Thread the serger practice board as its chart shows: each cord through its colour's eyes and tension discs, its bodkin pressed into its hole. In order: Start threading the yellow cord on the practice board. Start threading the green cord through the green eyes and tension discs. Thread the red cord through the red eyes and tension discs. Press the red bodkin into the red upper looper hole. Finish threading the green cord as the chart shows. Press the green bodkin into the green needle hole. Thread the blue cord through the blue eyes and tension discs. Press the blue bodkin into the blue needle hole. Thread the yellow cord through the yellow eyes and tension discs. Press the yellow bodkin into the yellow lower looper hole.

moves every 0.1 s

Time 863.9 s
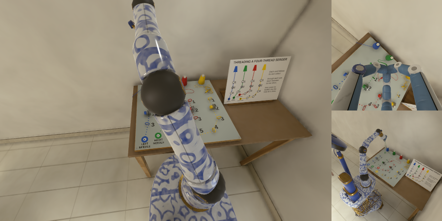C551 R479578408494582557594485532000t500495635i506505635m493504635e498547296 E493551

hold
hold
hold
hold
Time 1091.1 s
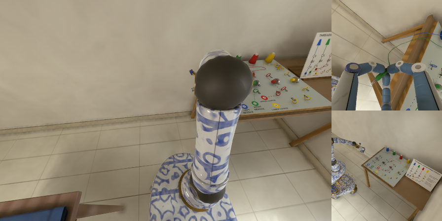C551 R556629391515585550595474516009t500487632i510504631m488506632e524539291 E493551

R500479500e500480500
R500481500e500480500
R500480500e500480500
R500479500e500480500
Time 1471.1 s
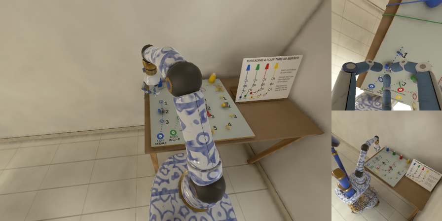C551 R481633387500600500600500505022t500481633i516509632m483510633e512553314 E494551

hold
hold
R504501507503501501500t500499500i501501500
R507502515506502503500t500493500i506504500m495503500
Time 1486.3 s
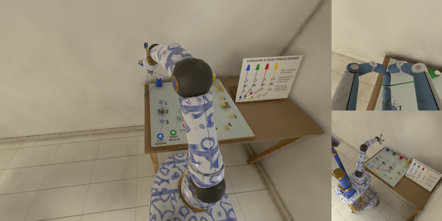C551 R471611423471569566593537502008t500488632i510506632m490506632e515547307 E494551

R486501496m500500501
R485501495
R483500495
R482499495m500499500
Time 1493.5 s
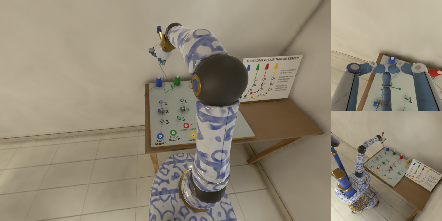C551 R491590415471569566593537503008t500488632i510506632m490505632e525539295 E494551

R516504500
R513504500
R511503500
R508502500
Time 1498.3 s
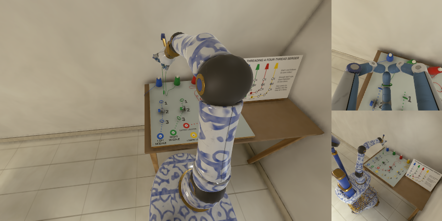C551 R494597414471569566593537503008t500488632i510506632m490505632e526538294 E494551

R496507499
R496506499
R497505499
R498504499
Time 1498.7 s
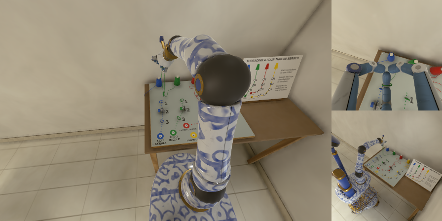C551 R493600414471569566593537503008t500488632i510506632m490505632e526539295 E494551

R498503499
R498502499
R499502499
hold
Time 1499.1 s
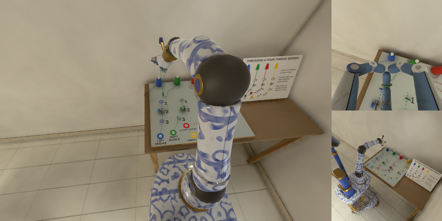C551 R492601413471569566593537503008t500488632i510506632m490505632e526539295 E494551

R500500500
hold
hold
hold
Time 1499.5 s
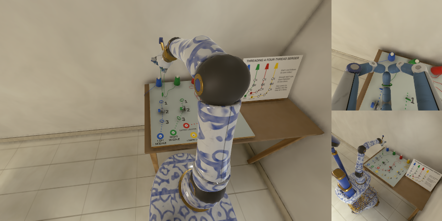C551 R492601413471569566593537503008t500488632i510506632m490505632e526539295 E494551

hold
hold
hold
hold
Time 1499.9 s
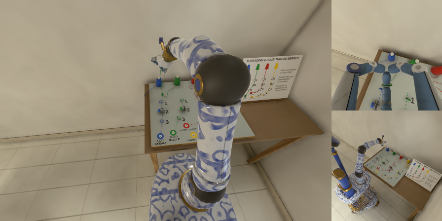C551 R492601413471569566593537503008t500488632i510506632m490505632e526539295 E494551

hold
hold
hold
hold
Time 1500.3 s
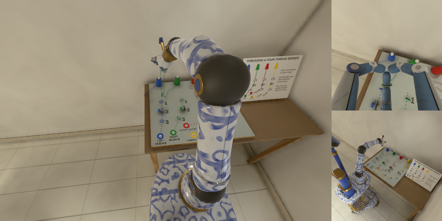C551 R492601413471569566593537503008t500488632i510506632m490505632e526539295 E494551

hold
hold
hold
R500503502
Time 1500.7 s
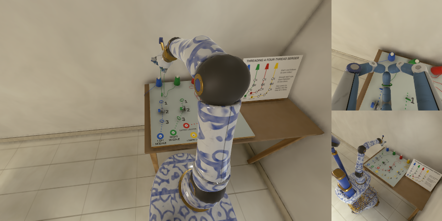C551 R492601414471569566593537503008t500488632i510506632m490505632e526539295 E494551

R499506503
R499507504
R499507506
R497506515
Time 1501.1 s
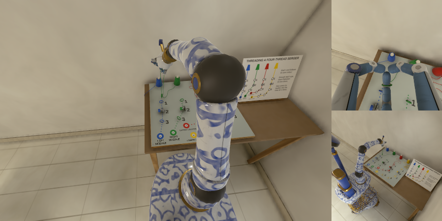C551 R492604416471569566593537503008t500488632i510506632m490505632e525540297 E494551

R495506523
R496506520
R498505512
R499504507
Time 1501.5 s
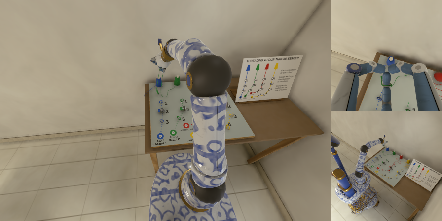C551 R490606424471570566593536503008t500488632i510506632m490505632e523544305 E494551

R498505506
R499505505
R499505504
R499505503
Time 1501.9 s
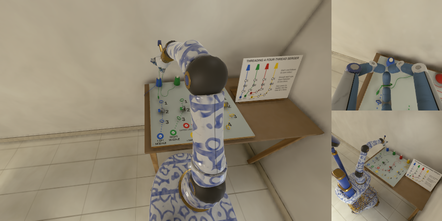C551 R490609426471569566593537503008t500488632i510506632m490505632e523545307 E494551

R499504503
R500504503
R500504502
R500504502
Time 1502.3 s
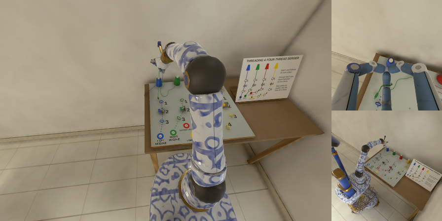C551 R489611427471569566593537503008t500488632i510506632m490505632e523546308 E494551

R500504501
R500504501
R500503501
R500503501
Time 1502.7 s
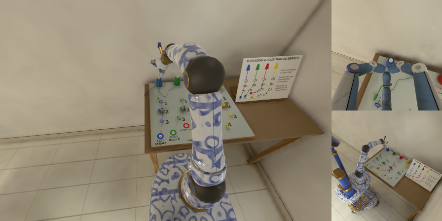C551 R489612427471569566593537503008t500488632i510506632m490505632e523547309 E494551

R500503501
R499503501
R499502500
R500502500
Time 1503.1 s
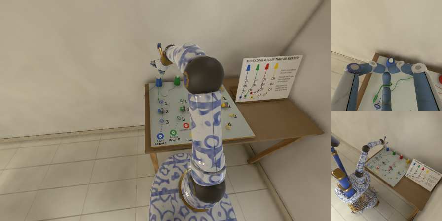C551 R489614428471569566593536503008t500488632i510506632m490505632e522547310 E494551

hold
R500502500
R500502500
hold
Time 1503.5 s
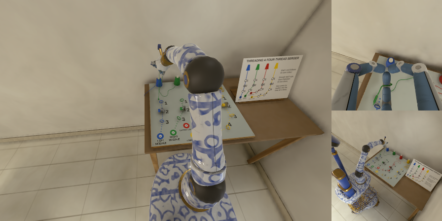C551 R489615428471569566593537503008t500488632i510506632m490505632e523548310 E494551

R500501500
hold
hold
R500500500
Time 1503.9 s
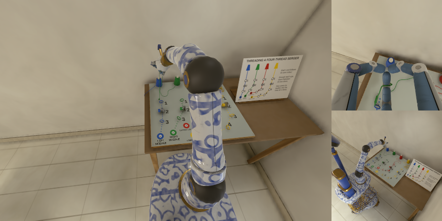C551 R489615428471569566593537503008t500488632i510506632m490505632e523548310 E494551

hold
hold
hold
hold
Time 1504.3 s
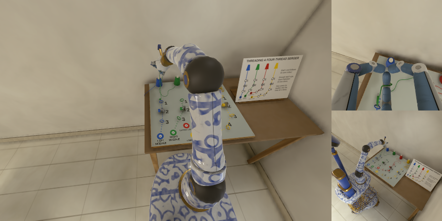C551 R489615428471569566593537503008t500488632i510506632m490505632e523548310 E494551

hold
hold
hold
hold
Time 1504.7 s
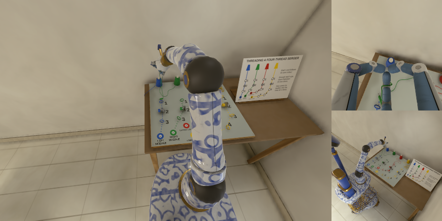C551 R489615428471569566593537503008t500488632i510506632m490505632e523548310 E494551

hold
hold
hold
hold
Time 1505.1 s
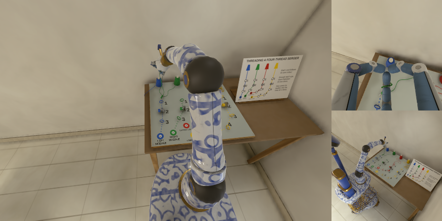C551 R489615428471569566593537503008t500488632i510506632m490505632e523548310 E494551

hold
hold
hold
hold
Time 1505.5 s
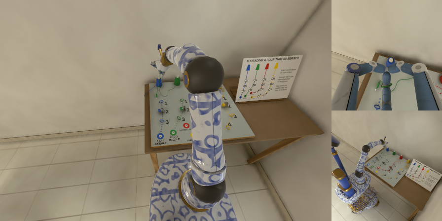C551 R489615428471569566593537503008t500488632i510506632m490505632e523548310 E494551

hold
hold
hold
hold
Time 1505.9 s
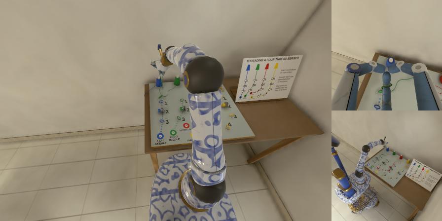C551 R489615428471569566593537503008t500488632i510506632m490505632e523548310 E494551

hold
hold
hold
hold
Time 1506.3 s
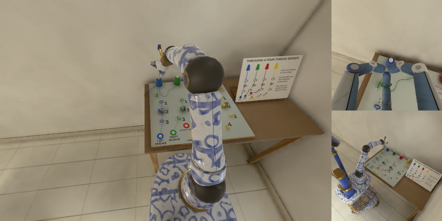C551 R489615428471569566593537503008t500488632i510506632m490505632e523548310 E494551

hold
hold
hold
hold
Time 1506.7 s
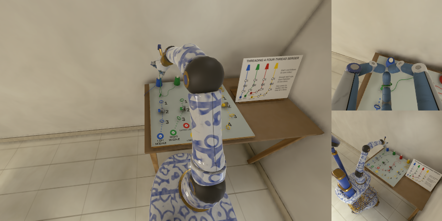C551 R489615428471569566593537503008t500488632i510506632m490505632e523548310 E494551

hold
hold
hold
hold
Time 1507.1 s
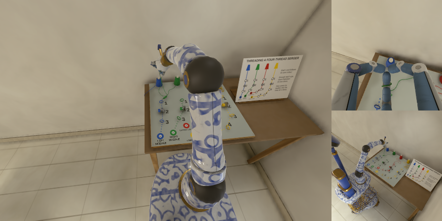C551 R489615428471569566593537503008t500488632i510506632m490505632e523548310 E494551

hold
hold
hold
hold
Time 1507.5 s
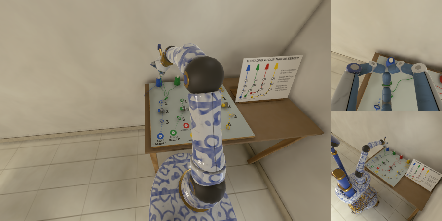C551 R489615428471569566593537503008t500488632i510506632m490505632e523548310 E494551

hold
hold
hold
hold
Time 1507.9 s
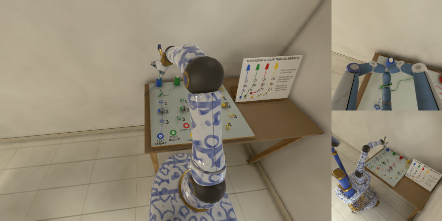C551 R489615428471569566593537503008t500488632i510506632m490505632e523548310 E494551

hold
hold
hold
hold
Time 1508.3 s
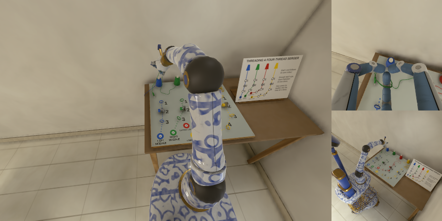C551 R489615428471569566593537503008t500488632i510506632m490505632e523548310 E494551

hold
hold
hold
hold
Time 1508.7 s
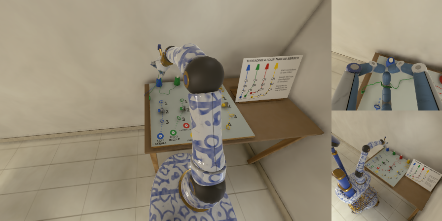C551 R489615428471569566593537503008t500488632i510506632m490505632e523548310 E494551

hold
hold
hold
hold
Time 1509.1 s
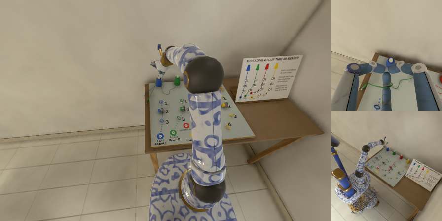C551 R489615428471569566593537503008t500488632i510506632m490505632e523548310 E494551

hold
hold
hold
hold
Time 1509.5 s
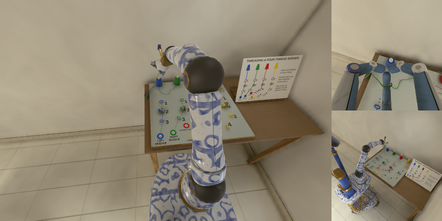C551 R489615428471569566593537503008t500488632i510506632m490505632e523548310 E494551

R502488498
R503475495
R504466493
R505464493
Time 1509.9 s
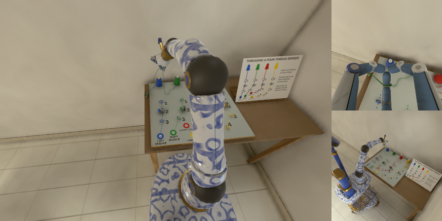C551 R491604426471569566593537503008t500488632i510506632m490505632e523545307 E494551

R506462493
R506461493
R505462494
R505465494
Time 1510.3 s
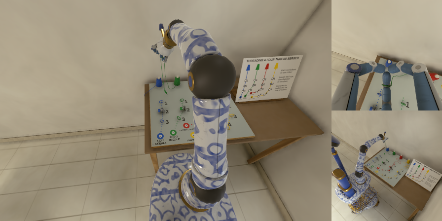C551 R493587423471569566593537503008t500488632i510506632m490505632e524542302 E494551

R504473495
R502480496
R501489499
hold
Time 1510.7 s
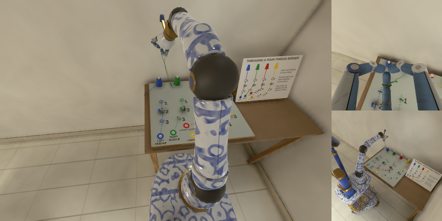C551 R494580422471569566593537503008t500488632i510506632m490505632e524541300 E494551

hold
hold
hold
hold
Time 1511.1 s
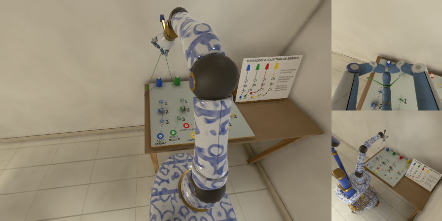C551 R494580422471569566593537503008t500488632i510506632m490505632e524541300 E494551

hold
hold
hold
hold
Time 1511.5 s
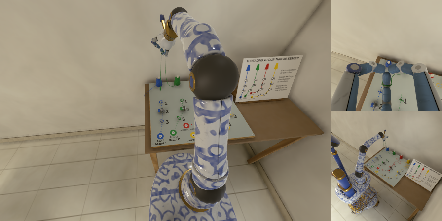C551 R494580422471569566593537503008t500488632i510506632m490505632e524541300 E494551

hold
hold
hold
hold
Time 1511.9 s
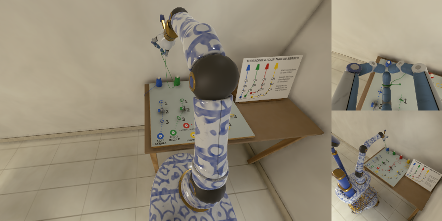C551 R494580422471569566593537503008t500488632i510506632m490505632e524541300 E494551

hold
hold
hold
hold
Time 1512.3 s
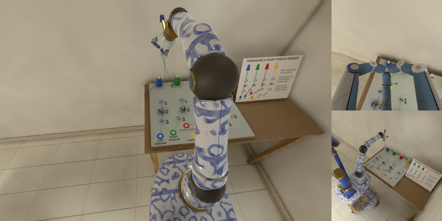C551 R494580422471569566593537503008t500488632i510506632m490505632e524541300 E494551

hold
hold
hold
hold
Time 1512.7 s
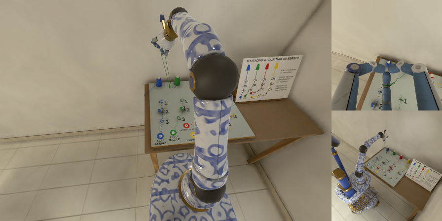C551 R494580422471569566593537503008t500488632i510506632m490505632e524541300 E494551

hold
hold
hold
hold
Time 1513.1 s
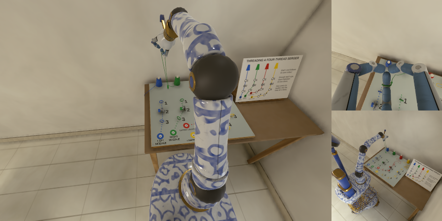C551 R494580422471569566593537503008t500488632i510506632m490505632e524541300 E494551

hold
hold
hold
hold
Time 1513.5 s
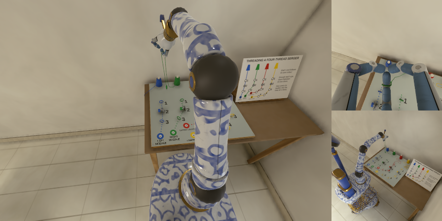C551 R494580422471569566593537503008t500488632i510506632m490505632e524541300 E494551

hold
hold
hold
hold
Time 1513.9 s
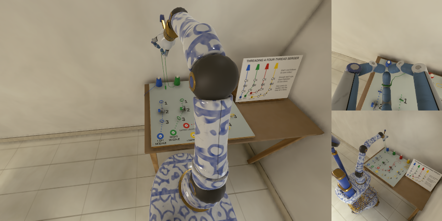C551 R494580422471569566593537503008t500488632i510506632m490505632e524541300 E494551

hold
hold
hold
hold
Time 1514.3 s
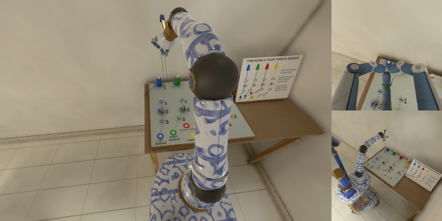C551 R494580422471569566593537503008t500488632i510506632m490505632e524541300 E494551

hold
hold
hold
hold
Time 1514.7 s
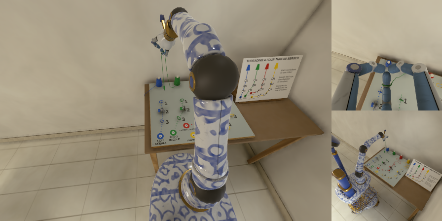C551 R494580422471569566593537503008t500488632i510506632m490505632e524541300 E494551

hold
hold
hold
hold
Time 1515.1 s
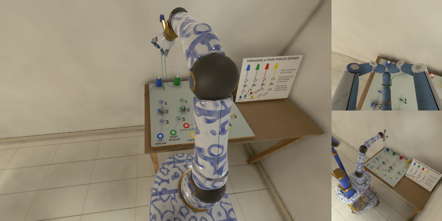C551 R494580422471569566593537503008t500488632i510506632m490505632e524541300 E494551

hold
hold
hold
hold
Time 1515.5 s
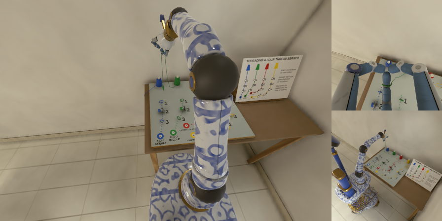C551 R494580422471569566593537503008t500488632i510506632m490505632e524541300 E494551

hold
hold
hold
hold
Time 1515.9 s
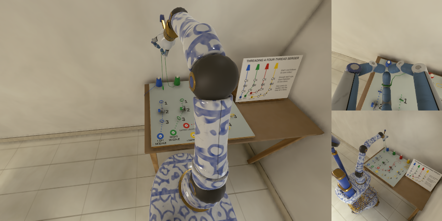C551 R494580422471569566593537503008t500488632i510506632m490505632e524541300 E494551

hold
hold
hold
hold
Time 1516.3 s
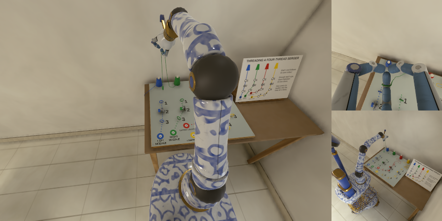C551 R494580422471569566593537503008t500488632i510506632m490505632e524541300 E494551

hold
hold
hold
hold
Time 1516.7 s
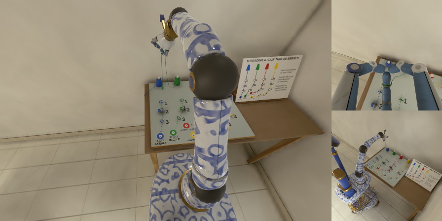C551 R494580422471569566593537503008t500488632i510506632m490505632e524541300 E494551

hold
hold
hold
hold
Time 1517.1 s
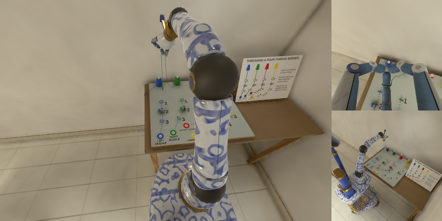C551 R494580422471569566593537503008t500488632i510506632m490505632e524541300 E494551

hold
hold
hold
R504500498500498499500
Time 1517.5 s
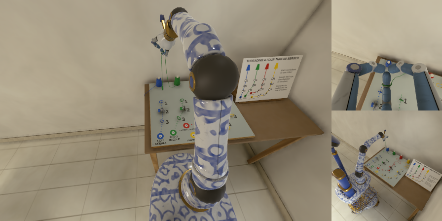C551 R494580422471569566593536503008t500488632i510506632m490505632e524541300 E494551

R508499497499495499500
R510499496498493499500
R511500496499492499500
R512499496499491499500
